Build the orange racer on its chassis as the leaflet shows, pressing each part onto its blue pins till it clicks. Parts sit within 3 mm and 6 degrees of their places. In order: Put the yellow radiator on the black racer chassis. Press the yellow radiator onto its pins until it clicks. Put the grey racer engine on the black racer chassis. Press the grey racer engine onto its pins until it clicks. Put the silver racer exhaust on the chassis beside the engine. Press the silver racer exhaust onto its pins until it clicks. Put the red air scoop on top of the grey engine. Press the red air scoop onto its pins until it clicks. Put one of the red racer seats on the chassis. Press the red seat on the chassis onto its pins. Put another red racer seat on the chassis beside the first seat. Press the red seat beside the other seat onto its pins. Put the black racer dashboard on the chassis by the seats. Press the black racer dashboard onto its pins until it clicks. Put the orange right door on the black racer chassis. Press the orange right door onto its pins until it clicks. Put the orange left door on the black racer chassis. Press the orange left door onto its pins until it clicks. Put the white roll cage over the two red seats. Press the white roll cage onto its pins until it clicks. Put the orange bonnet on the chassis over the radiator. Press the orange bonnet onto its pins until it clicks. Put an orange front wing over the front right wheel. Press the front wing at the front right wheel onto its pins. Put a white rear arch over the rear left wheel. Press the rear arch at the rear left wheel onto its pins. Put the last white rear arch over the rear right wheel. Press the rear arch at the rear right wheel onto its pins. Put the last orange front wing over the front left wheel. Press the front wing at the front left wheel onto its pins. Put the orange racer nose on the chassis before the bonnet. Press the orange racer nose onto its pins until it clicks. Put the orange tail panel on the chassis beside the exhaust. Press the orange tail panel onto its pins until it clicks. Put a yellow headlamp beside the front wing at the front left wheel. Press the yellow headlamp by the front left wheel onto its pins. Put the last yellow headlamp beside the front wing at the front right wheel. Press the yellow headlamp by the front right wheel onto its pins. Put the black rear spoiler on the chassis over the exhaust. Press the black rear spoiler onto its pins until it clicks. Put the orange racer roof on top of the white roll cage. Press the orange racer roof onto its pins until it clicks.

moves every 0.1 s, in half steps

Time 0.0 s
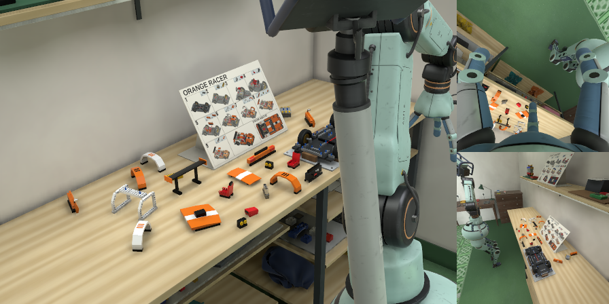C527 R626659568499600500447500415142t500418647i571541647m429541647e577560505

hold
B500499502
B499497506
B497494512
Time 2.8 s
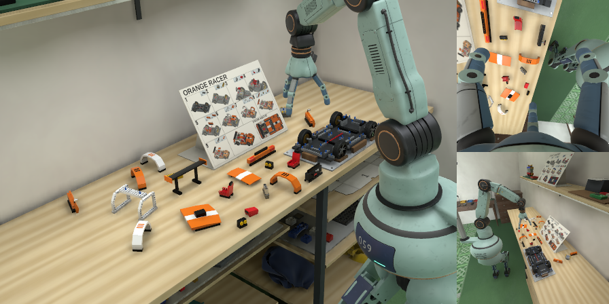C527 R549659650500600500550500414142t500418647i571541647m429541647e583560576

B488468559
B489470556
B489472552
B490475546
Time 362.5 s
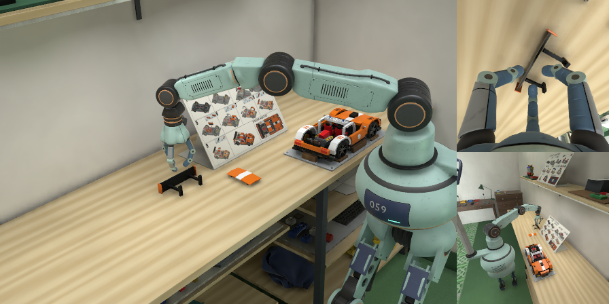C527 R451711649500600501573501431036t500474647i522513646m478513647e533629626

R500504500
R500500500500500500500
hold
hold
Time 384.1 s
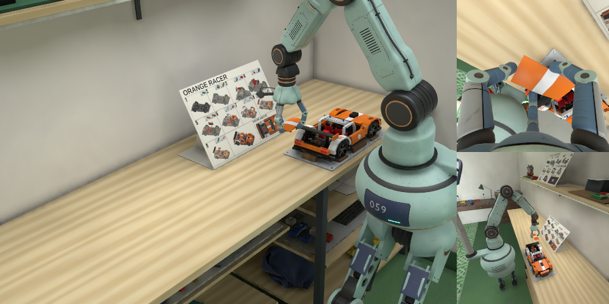C527 R545692680501600499562500578062t500462646i534520647m466520646e581567631

R557482549502566499500
R558488547501566498500
R558492547501566498500
R557496549502566499500
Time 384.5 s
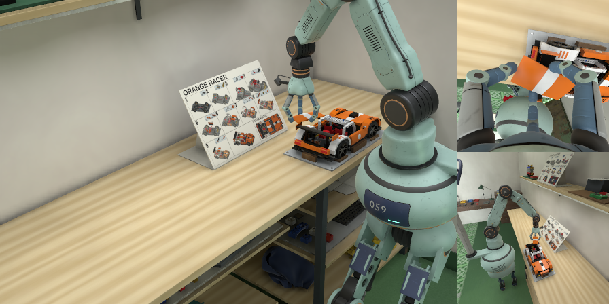C527 R558689691501600499592499538062t500462646i534520647m466520646e586566635

R557500549502566499500
R557502549502566499500
R557502549502566499500
R557502549502566499500
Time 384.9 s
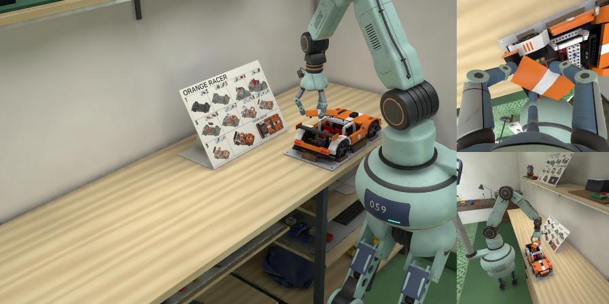C527 R571690702501600500599499488062t500462646i534520647m466520646e591566642

R557502549501566498500
R558502547501564498500
R552502543503560497500
R547506540503554497500
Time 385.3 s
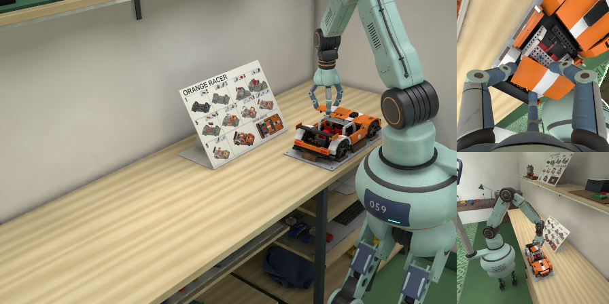C527 R583690712502600499582498444062t500462646i534520647m466520646e596568649

R532520527502538499500
R517534515500520500500
R507524506500508500500
hold
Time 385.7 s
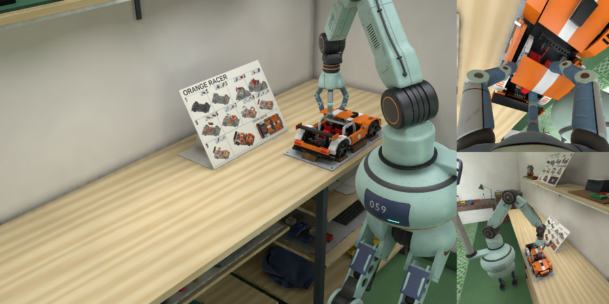C527 R586695715502600499573498432062t500462646i534520647m466520646e597571655

R501500498
hold
R500502500
R500508500
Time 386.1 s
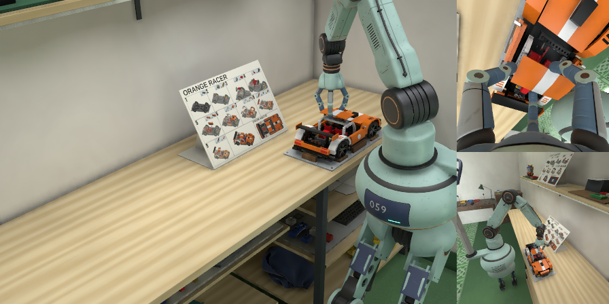C527 R587696715502600499574498432062t500462646i534520647m466520646e597571655

R500516500
R499518502
R499516502
hold
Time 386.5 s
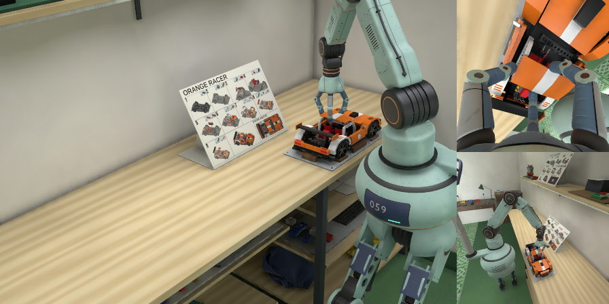C527 R587699715502600499574498432062t500462646i534520647m466520646e596572657

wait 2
Rt500501500i497499499m503499499
Rt500501500i499500500m501500500
Rt500498500i502501500m498501500
Rt500495500i504502500m496502500
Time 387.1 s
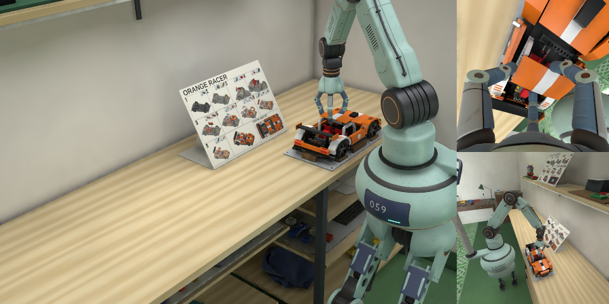C527 R587699715502600499574498432064t500462646i535520647m465520647e596572657

Rt500495500
Rt500496500
Ri501501500
hold
Rt500499500
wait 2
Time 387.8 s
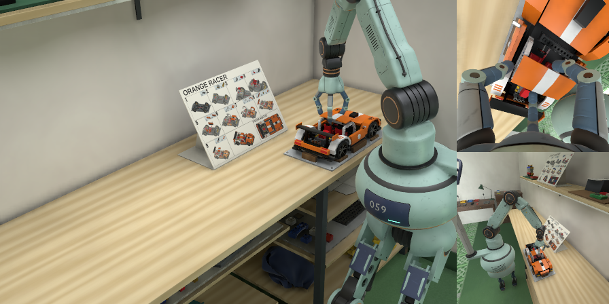C527 R587699715502600499574498432072t500456646i538522646m462522646e596572657

R500488500
R502480499500504500500
R507484496499516502500
R512494495499526502500t500506500i495497500m505497500
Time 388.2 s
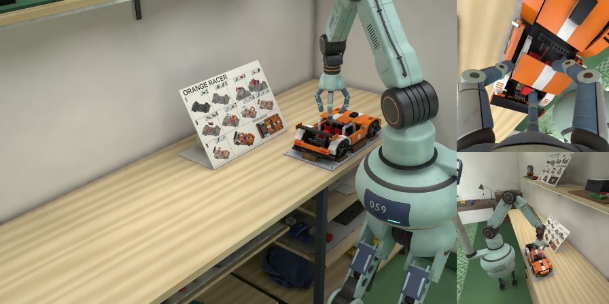C527 R587696715502600499570498429072t500456646i538522646m462522646e597571655

R514496495499532502500t500512500i490494500m510494500
R514496495499536504500t500512500i490494500m510494500
R516498494499538504500t500504499i493496499m506496499
R516498494497536503500t500516495i478488492m522488492
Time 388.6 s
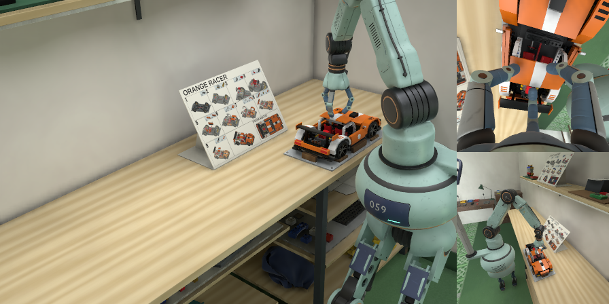C527 R590695714499600498549499413050t500467646i529516646m471516646e600570654

R514498494498534501500t500505499i494497498m506497498
R512498495499528502500t500515496i483490493m517490493
R507500498499516502500t500493503i509505504m491505504
hold
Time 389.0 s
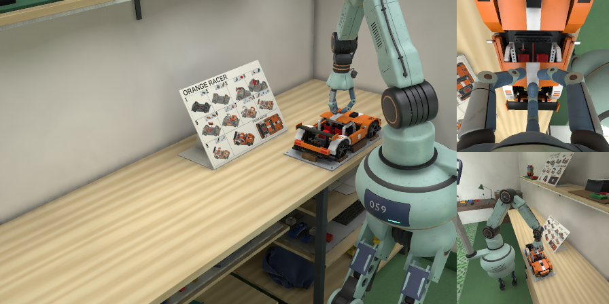C527 R593695713497600498530499405022t500479643i515509642m485509642e601569654

R500500500
hold
hold
R498510499
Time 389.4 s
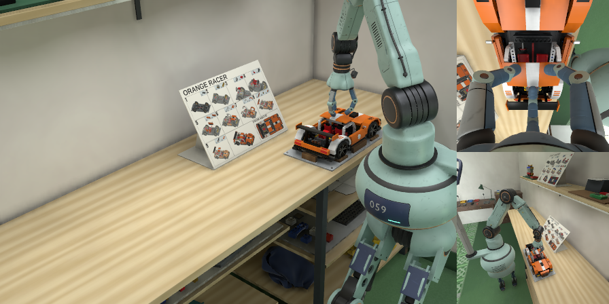C527 R593695712497600498530499405045t500469647i526515646m474515646e601569654

R498520499
R498522499501500498500
R501524498
R501530498i501500501
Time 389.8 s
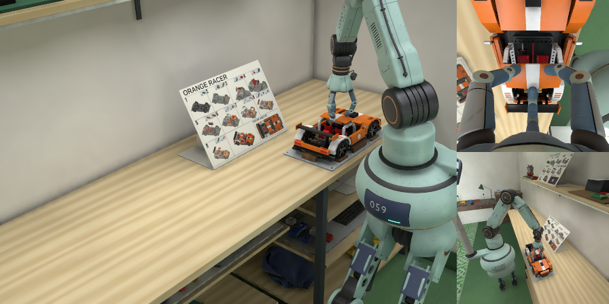C527 R593697712497600498530499405045t500469646i526515646m473515646e601570655

R500532500t500501500m500501501
R498534499t500505499i495497500m505497500
R499534498501500498500t500511497i488493497m512493497
Rt500517494i480488492m520488492
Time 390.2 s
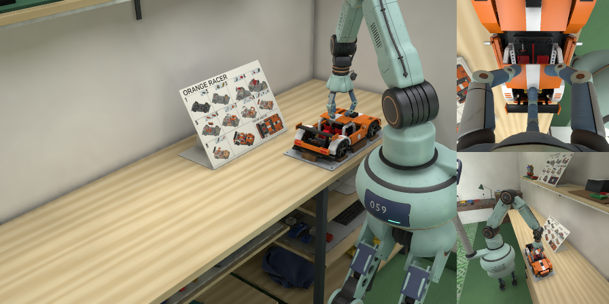C527 R593697712498600499530499405044t500470646i526515645m474515644e600570655

Rt500518493i478487490m522487491
R502534494t500513496i487492495m512493496
R504530486t500504501i502501503m499501503
Rt500487507i520511510m481512509
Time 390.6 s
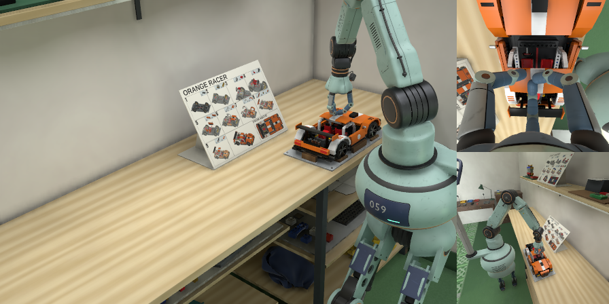C527 R592699715497600502530502405008t500480640i507504637m493504638e600570656

R504528485t500485508i520512509m478513510
Ri522513508m475515509
Rt500489506i521514508m476515509
R502532492t500489504i521515507m476515508
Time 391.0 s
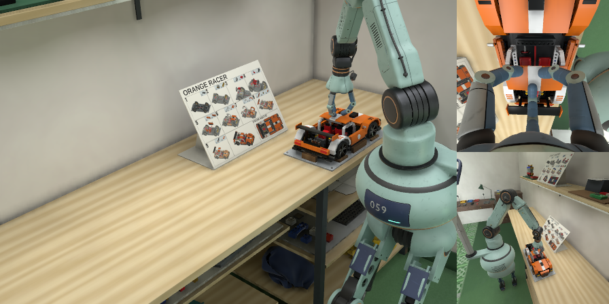C527 R592698713497600501530502405030t500473645i520509642m481510642e601570655

R505522491490500497500i520515507m477515508
R505506489490500499500t500489503i518514506m477515507
R503484490492500500500i514512504m480514505
R498460493496494499500t500494499i514511500m479515501
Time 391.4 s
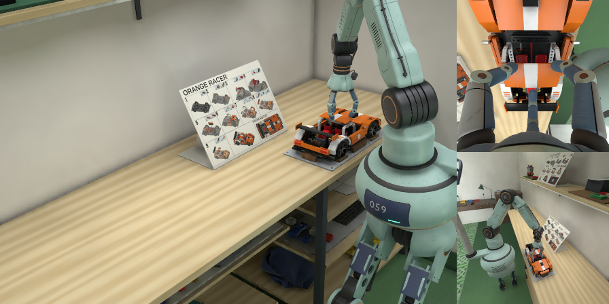C527 R593696712497600496530497405070t500462648i538523649m461523649e601569654

R492440492500476500500t500486498i510506497m490506497
R487436486502458501500t500476498i514507497m488506497
R483438485502446499500t500472499i519509498m484508498
R482436483502440499500t500478499i515507499
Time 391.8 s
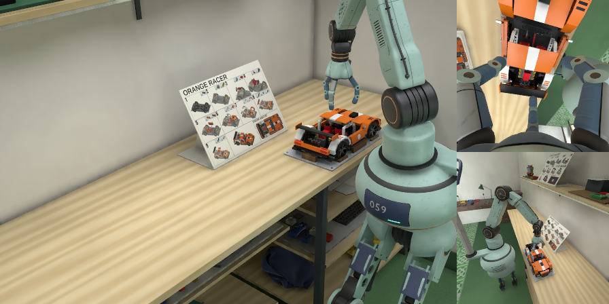C527 R590682709499600497556498417110t500439647i554532647m445532647e602564644

R482438483502440499500t500488500i509504500
R482442483502444501500
R485452486500454500500
R490464491501468498500
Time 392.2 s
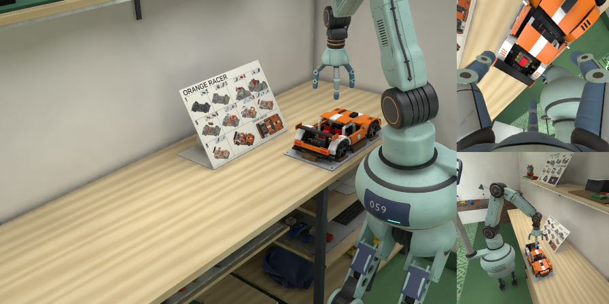C527 R587671706500600498583499444130t500427647i563536647m437537647e603560634

R495482495501482498500
R499496498
hold
hold
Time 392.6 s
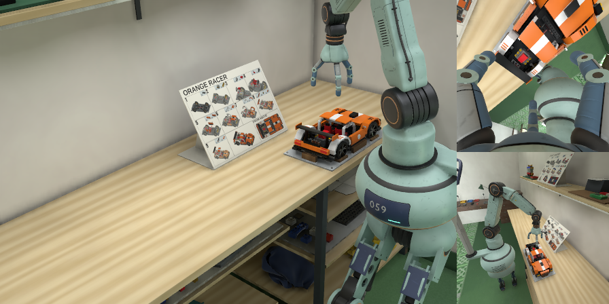C527 R586667705501600499589498454131t500427647i563536647m437537647e603560632

hold
hold
hold
hold
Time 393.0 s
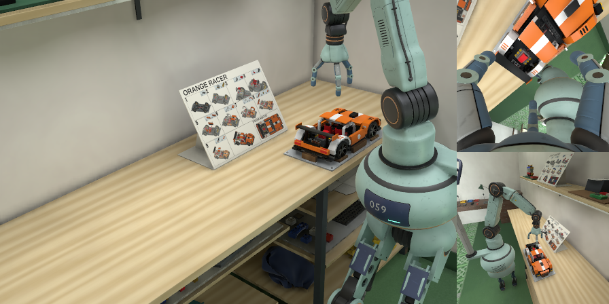C527 R586667705501600499588498453131t500427647i563536647m437537647e603560632

hold
